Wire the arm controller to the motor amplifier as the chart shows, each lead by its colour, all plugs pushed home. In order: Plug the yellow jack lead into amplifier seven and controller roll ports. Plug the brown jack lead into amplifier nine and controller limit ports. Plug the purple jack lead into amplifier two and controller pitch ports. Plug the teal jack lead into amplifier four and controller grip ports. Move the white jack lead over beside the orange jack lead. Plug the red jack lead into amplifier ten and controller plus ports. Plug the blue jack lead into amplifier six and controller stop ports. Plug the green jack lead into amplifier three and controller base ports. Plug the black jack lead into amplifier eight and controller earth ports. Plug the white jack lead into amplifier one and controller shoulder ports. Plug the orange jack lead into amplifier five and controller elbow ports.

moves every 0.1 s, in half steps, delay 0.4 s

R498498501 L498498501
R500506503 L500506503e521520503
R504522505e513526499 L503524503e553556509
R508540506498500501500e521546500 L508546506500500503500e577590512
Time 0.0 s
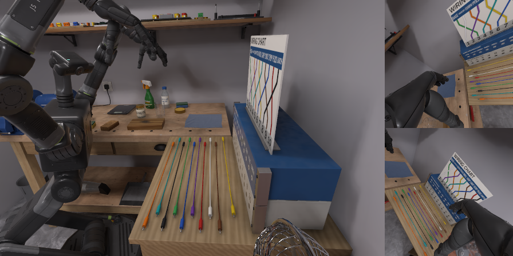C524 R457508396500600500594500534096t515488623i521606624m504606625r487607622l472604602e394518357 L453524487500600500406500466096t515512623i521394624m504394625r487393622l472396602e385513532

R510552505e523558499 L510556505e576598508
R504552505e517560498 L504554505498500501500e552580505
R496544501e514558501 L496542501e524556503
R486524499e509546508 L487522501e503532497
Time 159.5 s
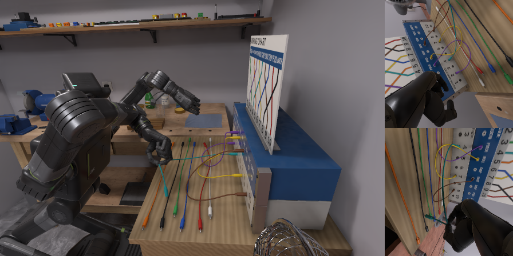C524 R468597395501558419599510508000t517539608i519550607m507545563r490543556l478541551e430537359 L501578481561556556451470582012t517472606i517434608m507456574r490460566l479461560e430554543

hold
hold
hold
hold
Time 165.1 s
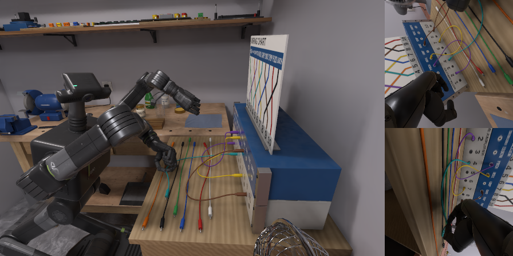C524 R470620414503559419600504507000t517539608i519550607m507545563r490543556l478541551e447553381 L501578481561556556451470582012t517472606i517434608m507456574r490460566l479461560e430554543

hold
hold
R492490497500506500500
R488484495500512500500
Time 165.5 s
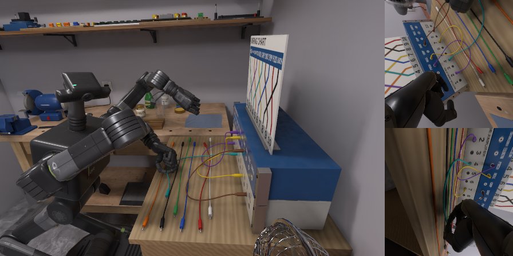C524 R470621414504559419600503507000t517539608i519550607m507545563r490543556l478541551e448556381 L501578481561556556451470582012t517472606i517434608m507456574r490460566l479461560e430554543

R480476496501518502500e487478509
R475470493501522502500e478466514
R472464492501524502500e472460516
R472464492498526501500e472462516
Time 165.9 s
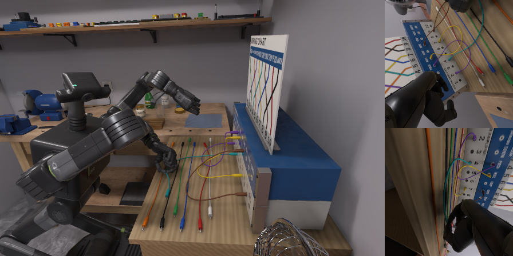C524 R469621414502559419600503504000t517539608i519550607m507545563r490543556l478541551e448556381 L501578481561556556451470582012t517472606i517434608m507456574r490460566l479461560e430554543

R475468493498526501500e472464516
R476474494501522502500e475470517
R484490503501516502500
R494508511
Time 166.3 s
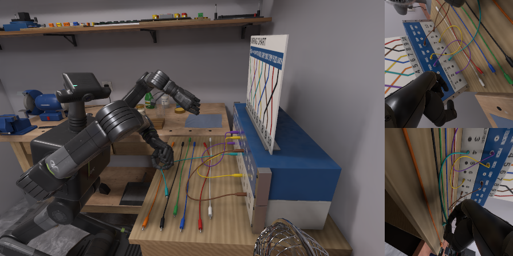C524 R464615413489559420599504490000t517539608i519550607m507545563r490543556l478541551e444550383 L501578481561556556451470582012t517472606i517434608m507456574r490460566l479461560e430554543

R502524517
R506528519499502498500
R506532516
R505532512500500497500e519530518
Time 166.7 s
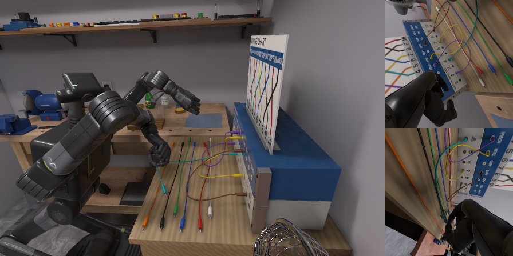C524 R460612413478559422597505476000t517539608i519550607m507545563r490543556l478541551e440544386 L501577481561556556451470582012t517472606i517434608m507456574r490460566l479461560e430554543

R502526509e518528511
R502518506
R500510503
hold
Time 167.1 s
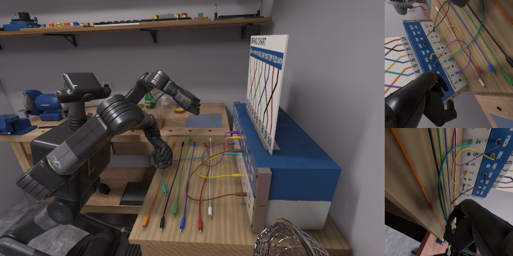C524 R462618417477558422597505475000t517539608i519550607m507545563r490543556l478541551e442548392 L501578481560556556451470582012t517472606i517434608m507456574r490460566l479461560e430554543

R499498498500500497500
hold
hold
hold
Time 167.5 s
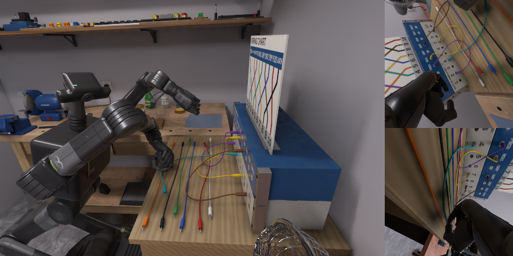C524 R462621418478559422597504475000t517539608i519550607m507545563r490543556l478541551e444552393 L501578481561556556451470582012t517472606i517434608m507456574r490460566l479461560e430554543

R502502496500492500500t503520485i504484487m500500501r500500501l500500501
R506504495498484501500t501509494i501496495m500499505r500499504l500500503e506508492
R506504495498482501500t501495499i499510500m499499510r500498508l501498507e510510484
R506502495500484500500t500489499i498515500m499500506r500499506l500499505e511512482
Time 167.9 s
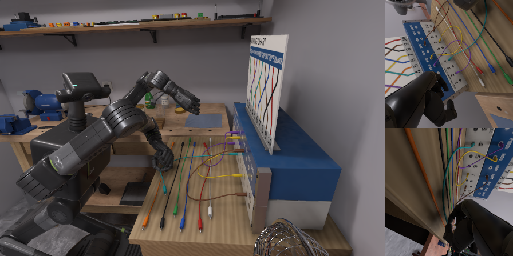C524 R462621418478559422597503475000t517539608i519550607m507545563r490543556l478541551e444552393 L501578481561556556451470582012t517472606i517434608m507456574r490460566l479461560e430554543

R503498495502484499500t501487500i498516501m500500503r500499503e508508482
R502496496502486499500t500491501i499509501m500500502r500500502l500500502
R499492496500488500500t500498500i500502500m500499503
R500482494500492500500i500499500m500500503r500500502
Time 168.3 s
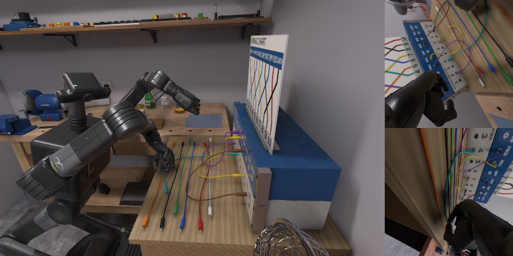C524 R464622418485558420599504484000t517537606i519555606m506543570r490541562l479540556e445553392 L501578481561556556451470582012t517472606i517434608m507456574r490460566l479461560e430554543

R501466489500490500500
R501454480500486500500r500499501l500499501
R504450462500482500500
R508454442501478502500e461448431
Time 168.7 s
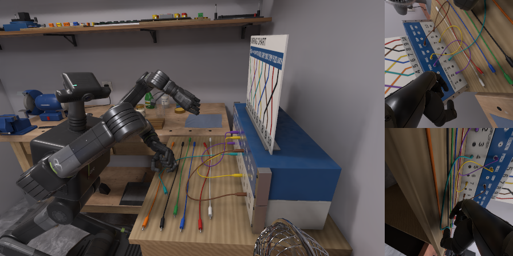C524 R465621417493559419600503494013t518527607i518567607m506543573r490541564l478540558e446554389 L501578481561556556451470582012t517472606i517434608m507456574r490460566l479461560e430554543

R512460426500476503500l501500500e448440418
R513464420500478503500e450454409
R510472435498482501500
R507482457500488500500
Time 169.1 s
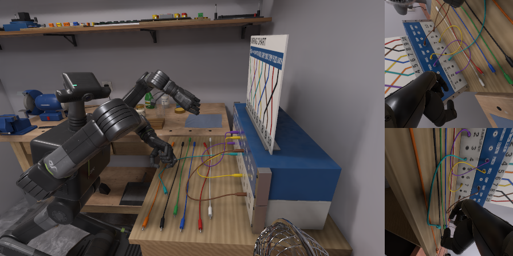C524 R466613412501559419600503504012t517528606i517566607m506543574r490540566l478539559e443549381 L501578481561556556451470582012t517472606i517434608m507456574r490460566l479461560e430554543

R503490479500494500500
hold
hold
hold
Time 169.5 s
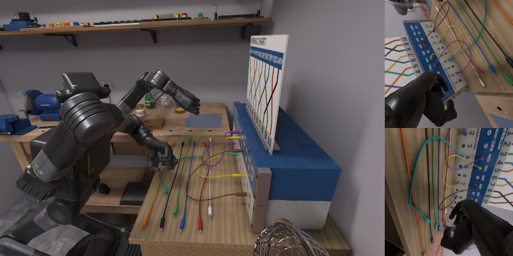C524 R469607398512558420598505518012t517528606i517566607m506543574r490540566l479539559e435540364 L501577481561556556451470582012t517472606i517434608m507456574r490460566l479461560e430554543

hold
R497512497502496499500
R498528494500492497500
R495550491500486494500
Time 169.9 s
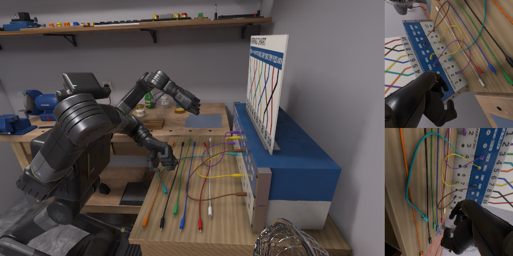C524 R470606397513559420598505520012t517528606i517566607m506543574r490540566l479539559e433539361 L501578481561556556451470582012t517472606i517434608m507456574r490460566l479461560e430554543

R495560491502482493500
R493562492503484495500
R495552494502488496500e520520504
R496540495e516516510
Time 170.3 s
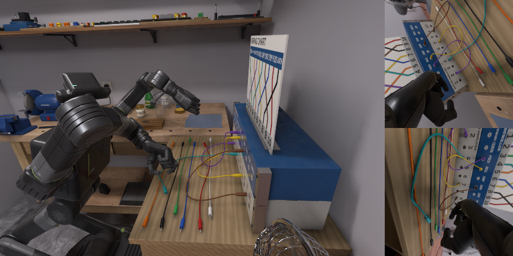C524 R470610396516558421597504523012t517528606i517566607m506543574r490540566l479539559e434541360 L501578481561556556451470582012t517472606i517434608m507456574r490460566l479461560e430554543

R497530497e515514508
R499520498e512512508
R499514498
hold
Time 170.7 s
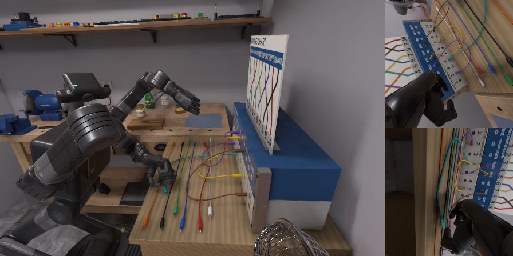C524 R470622395526559423595500533012t517528606i517566607m506543574r490540566l479539559e439545360 L501578481561556556451470582012t517472606i517434608m507456574r490460566l479461560e430554543

hold
R499504498
hold
hold
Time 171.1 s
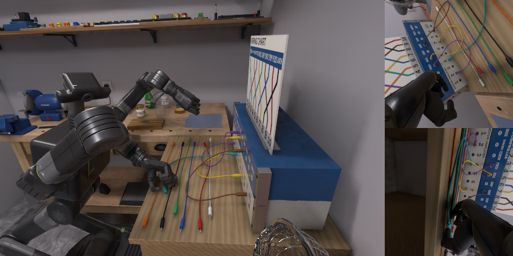C524 R470626395527558423594500533013t517528606i517566607m506543574r490540566l479539559e441547362 L501577481561556556451470582012t517472606i517434608m507456574r490460566l479461560e430554543

R499500498t501505500i500495500
hold
hold
R497500497i501495500
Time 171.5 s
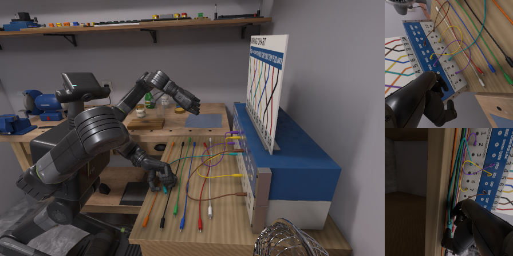C524 R470626395527559423595500533013t516528606i517566607m506543574r490540566l479539559e441548362 L501578481561556556451470582012t517472606i517434608m507456574r490460566l479461560e430554543

Ri501495500
Rt501502500i501495500
Rt501503500i501494499
Rt501503500i501494499
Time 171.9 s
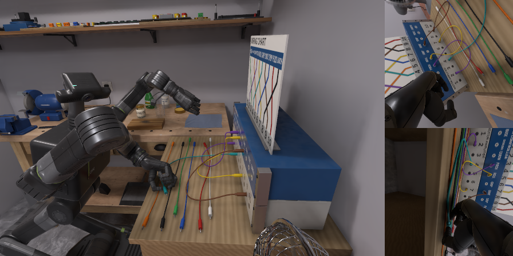C524 R470626395527559423594500533008t516531606i518564608m506543574r490540566l479539559e441548362 L501578481560556556451470582012t517472606i517434608m507456574r490460566l479461560e430554543

Rt501503500i501494499
Rt501503500i501494500
Rt501503498i501495498
Rt502511493i502488492m500500497r500501498l500500498
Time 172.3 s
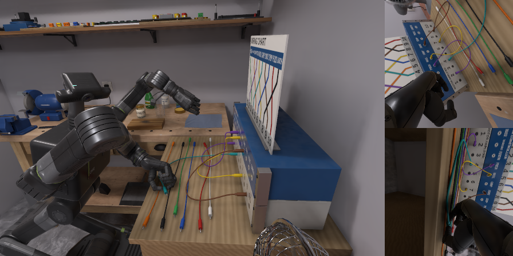C524 R470626395527559424594500533003t517533607i518560608m506543574r490540566l479539559e441548362 L501578481561556556451470582012t517472606i517434608m507456574r490460566l479461560e430554543

Rt503519487i504481486r500500497
Rt504521487i505480486m500500497l501500497
Rm500500497r500500497
Rm500500497r500500497l501501498
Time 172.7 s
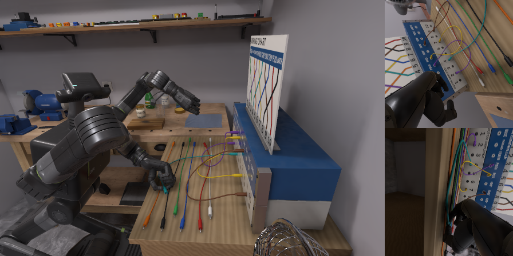C524 R470625396527559424594500533001t517535607i518557609m506543574r490540566l479539559e441548362 L501578481561556556451470582012t517472606i517434608m507456574r490460566l479461560e430554543

Ri505479485m500500497r500500497l500500498
Rm500500497r500500497l500500498
hold
Rm500500497r500501497l500501498
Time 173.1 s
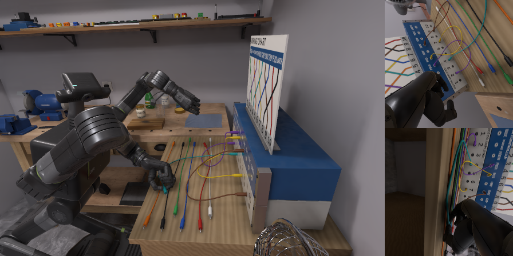C524 R470625395527559424594500533000t517535606i518557608m507544570r490540562l479539556e441548362 L501578481561556556451470582012t517472606i517434608m507456574r490460566l479461560e430554543

hold
hold
Rm500501498r499501499l500501499
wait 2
R496494498t503520487i504480486r500501499l500501499
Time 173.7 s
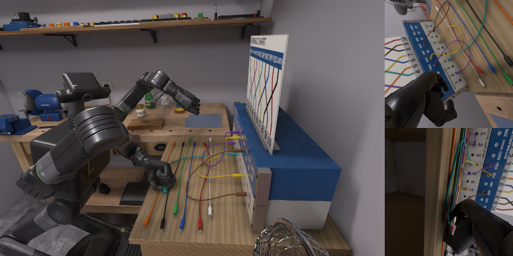C524 R470625395527559424594500533000t517535606i518557608m507544565r491541557l479540552e441548362 L501578481561556556451470582012t517472606i517434608m507456574r490460566l479461560e430554543

R494484500t503519488i504481487
R496464501500498500500t503518489i504482488r500502499
R501446504498494501500t502515492i503485491m500501499
R516432510497484505500t501510495i502489494r500501499l500500499
R530426513492474509500t501508496i502491495
R542424514492468512500t501509495i502490494e458478449
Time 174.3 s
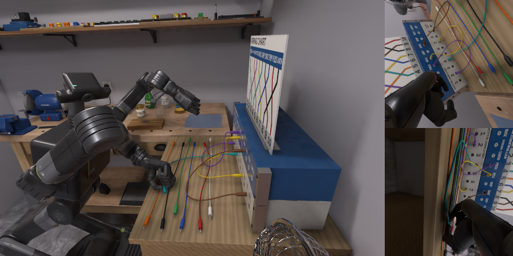C524 R470624395526559423594500533001t517535607i519557609m507545563r490542556l478542551e440547362 L501578481561556556451470582012t517472606i517434608m507456574r490460566l479461560e430554543

R546424513491464514500t501511494i501489493e460484450
R550420515491462514500t501512493i502488492l500500501e465492451
R550420515489460515500t501514492i503486491r500500501e473500457
R550424515491460514500t501516491i503485490e483504465
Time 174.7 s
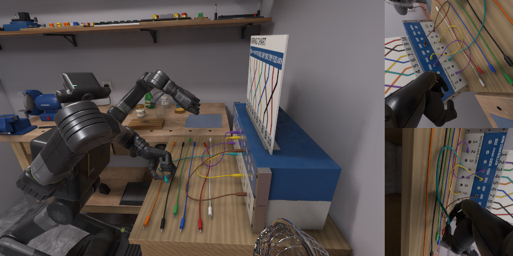C524 R473612398532558425591504542001t518535607i520557609m507546562r490543555l478542550e434542356 L501577481561556556451470582012t517472606i517434608m507456574r490460566l479461560e430554543

R553426515491460514500t502517490i504484489l501500500e489506472
R555440518492460509500e501512480
R560460520494458508500e514522485
R565480523494458505500e522528489
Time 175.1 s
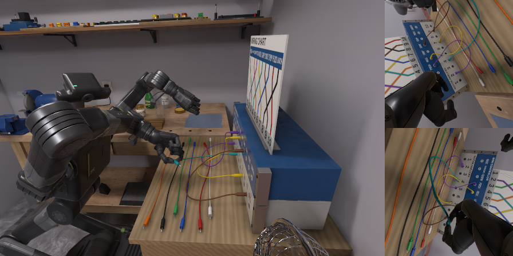C524 R483597401545556431576516562002t518535607i518557609m507546562r490543555l478542551e427540347 L501578481561556556451470582012t517472606i517434608m507456574r490460566l479461560e430554543

R568494523495458504500e527534492
R568500526497458503500e533538495
R569498528498456501500e536540498
R569498528498458501500e537542503
